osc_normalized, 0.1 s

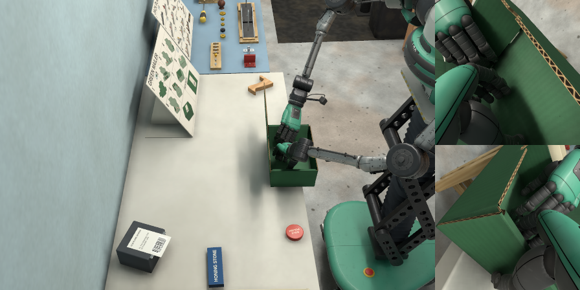R 452 -104 828, 43 1 -90, 2 100 2, 37, tips 15 21 124, 21 74 125, 4 71 125, -12 69 121, -27 71 109. L 461 32 818, 27 -2 -96, 3 100 -2, 59, tips 13 -11 124, 20 -83 124, 4 -87 125, -12 -87 122, -28 -89 109. Base. Camera 661 1236 2085, 2 -72 -69, -100 0 -4

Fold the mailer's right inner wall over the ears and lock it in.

[-0.002, -0.016, -0.007, 0.004, 0.007, 0.007, 0.77, 0.002, 0.015, -0.004, -0.001, -0.012, -0.001, 0.003, -0.013, -0.003, 0.000, -0.013, 0.000, 0.000, -0.009, 0.000, 0.000, 0.000, 0.000, 0.000, 0.000, 0.000, -0.32, 0.000, 0.000, 0.000, 0.000, 0.000, 0.000, 0.000, 0.000, 0.000, 0.000, 0.000, 0.000, 0.000, 0.000, 0.000, 0.000, 0.000, 0.000]
